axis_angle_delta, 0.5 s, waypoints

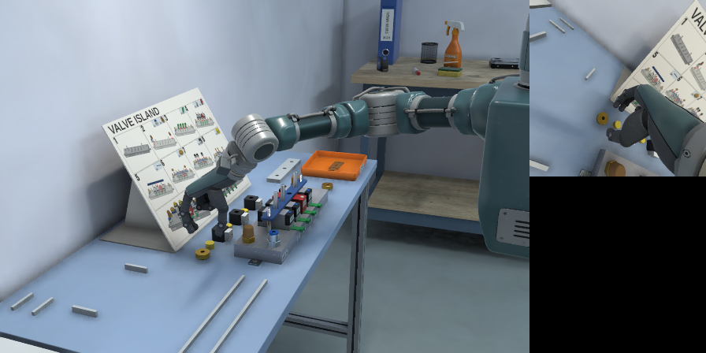R 634 -24 66, 0 1 -100, 100 10 0, 43, tips 15 18 124, 23 76 125, 7 76 125, -10 40 66, -21 39 59. Base. Camera 52 859 556, 42 -84 -34, -89 -45 -1

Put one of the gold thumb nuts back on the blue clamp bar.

position: 0.4 0.8 -1.0; rotation: -0.55 -0.83 -0.09 0.6; gripper: 4.2; thumb: 0.0 0.0 0.0; middle: 0.0 -0.1 0.0; ring: 0.0 0.0 0.0; little: 0.0 0.0 0.0
base: 0.0 0.0 0.0
